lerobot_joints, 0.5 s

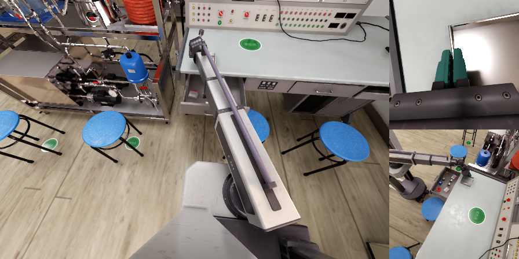R joints -19 142 168 -16 -50 -156, 845 234 31, 68 2 -73, 1 -100 -1, 4. Torso joints 475. Camera 19 176 557, 47 4 -88, 9 -100 0
{"j1.pos": -19.0, "j2.pos": 141.7, "j3.pos": 167.7, "j4.pos": -15.8, "j5.pos": -49.6, "j6.pos": -155.8, "grip.pos": 4, "t1.pos": 475.2}

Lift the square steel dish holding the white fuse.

{"j1.pos": -19.0, "j2.pos": 141.4, "j3.pos": 167.3, "j4.pos": -15.5, "j5.pos": -49.5, "j6.pos": -155.9, "grip.pos": 0, "t1.pos": 516.2}
